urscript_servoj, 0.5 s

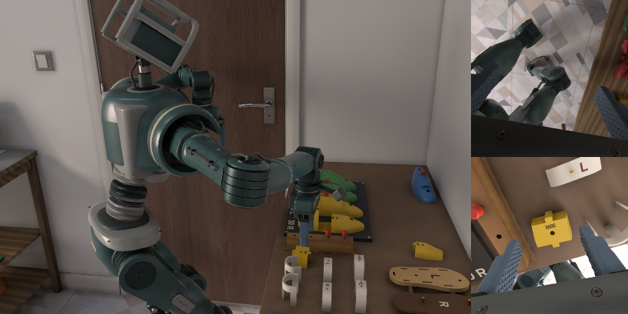R joints 64 97 -76 130 -95 79 -100, 294 -391 88, 0 1 -100, -73 -69 -1, 67. L joints 96 41 -78 142 105 -96 147, 250 120 202, 0 -1 -100, 70 -71 1, 110. Torso joints 348. Base. Camera -352 -1244 716, 43 83 -36, 88 -48 -4
servoj([1.1137, 1.6875, -1.3235, 2.2607, -1.6619, 1.3718, -1.7403]) # right
rq_move(99) # right
servoj([1.6742, 0.7106, -1.3603, 2.4802, 1.8342, -1.6721, 2.5739]) # left
rq_move(0) # left
set_torso([0.348])
set_base([0.000, 0.000, 0.0000])

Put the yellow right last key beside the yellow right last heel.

servoj([1.0938, 1.6724, -1.3403, 2.2602, -1.6838, 1.3591, -1.7222]) # right
set_base([0.000, 0.000, 0.0001])
